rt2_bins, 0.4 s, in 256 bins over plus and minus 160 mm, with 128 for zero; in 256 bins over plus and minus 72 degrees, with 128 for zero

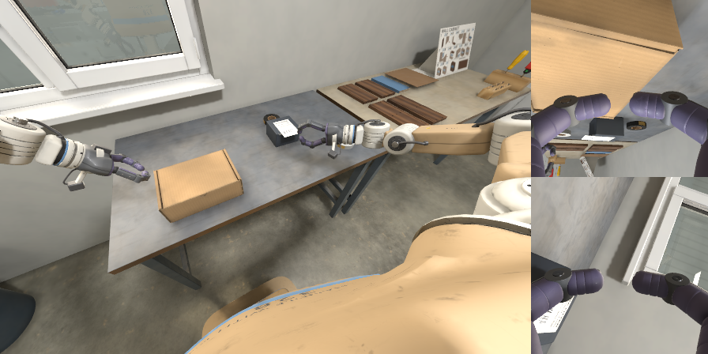R 503 -370 151, 70 67 -24, -2 36 93, 20, tips 0 -20 130, 0 17 130. L 559 119 149, 19 -54 -82, 94 34 -1, 13, tips 0 15 130, 0 -14 131. Base. Head -27 50. Camera 97 -37 535, 57 -29 -77, -45 -89 0

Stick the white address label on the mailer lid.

0 147 77 108 152 147 96 216 128 128 128 128 128 128 128 128 128 128 128 128 229 128 128 128 128 128 128 128 128 128 128 128
